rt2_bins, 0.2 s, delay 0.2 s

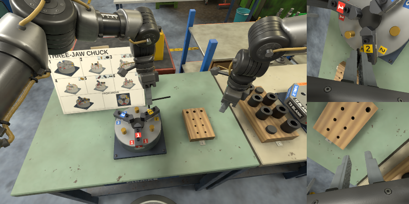R 479 -281 171, 0 0 -100, 86 -50 0, 26. L 497 13 184, -45 -10 -89, 86 21 -46, 5. Base. Camera 126 -2 647, 62 0 -78, -1 -100 0

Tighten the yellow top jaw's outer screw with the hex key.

0 128 128 128 128 128 128 195 128 126 126 128 110 84 255 128 128 128
